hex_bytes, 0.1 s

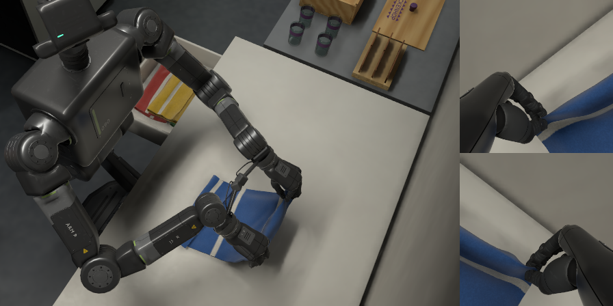R 136 1360 472, 17 98 -9, 87 -20 -45, 0, tips 17 37 125, 22 52 126, 8 52 127, -13 47 122, -27 49 110. L 227 1361 645, 17 98 -9, -88 19 44, 0, tips 15 -35 125, 21 -50 126, 7 -49 125, -13 -47 122, -27 -49 109. Base. Camera 2287, 4 87 50, 100 -4 0

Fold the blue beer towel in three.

7E387D7707C5800801FFF80080080080080080080080080080080080080080080081978E76A83D800800FFF800800800800800800800800800800800800800800800800800800
